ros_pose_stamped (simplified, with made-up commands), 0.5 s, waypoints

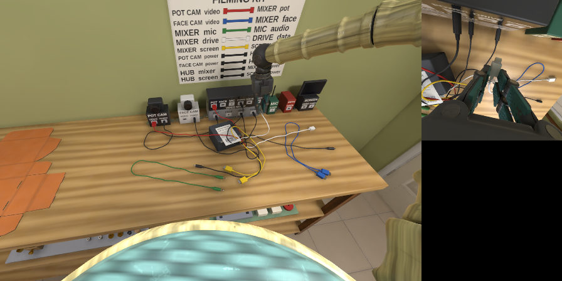R 796 -200 137, -9 -15 -98, 8 -99 14, 18. Base. Head 3 48. Camera 129 3 637, 67 3 -75, 5 -100 0
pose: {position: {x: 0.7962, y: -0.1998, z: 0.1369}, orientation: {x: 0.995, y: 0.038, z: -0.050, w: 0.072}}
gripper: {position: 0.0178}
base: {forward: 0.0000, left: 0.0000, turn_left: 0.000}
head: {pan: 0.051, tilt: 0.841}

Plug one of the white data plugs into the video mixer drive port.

pose: {position: {x: 0.8127, y: -0.1831, z: 0.1203}, orientation: {x: 0.991, y: 0.098, z: -0.042, w: 0.076}}
gripper: {position: 0.0000}
base: {forward: 0.0001, left: 0.0000, turn_left: 0.000}
